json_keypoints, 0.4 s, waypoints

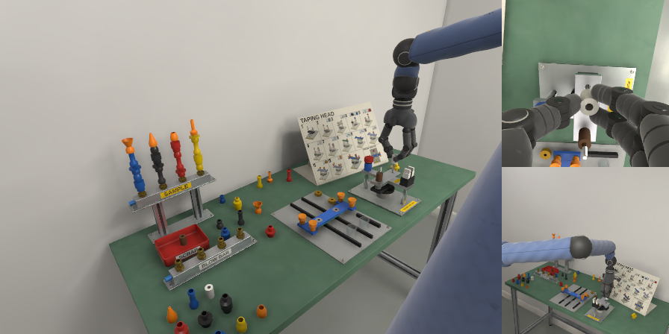R 769 -581 1019, 0 0 -100, -97 -23 0, 9, tips 0 -15 177, 15 16 178, -15 16 179. Base. Camera 40 272 1495, 84 -32 -44, -39 -92 -7
{"arm": {"points": [769.6, -580.5, 1138.8, 783.3, -577.5, 1018.8, 755.3, -583.9, 1018.8], "thumb": [0.0, -15.4, 177.2], "index": [15.2, 15.7, 178.1], "middle": [-15.2, 16.0, 179.1]}, "base": [0.0, 0.0, 0.000]}

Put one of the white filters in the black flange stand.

{"arm": {"points": [769.5, -580.5, 1129.5, 779.1, -578.5, 1009.5, 759.6, -583.0, 1009.5], "thumb": [0.0, -9.2, 175.0], "index": [15.2, 11.4, 176.8], "middle": [-15.2, 8.9, 176.9]}}
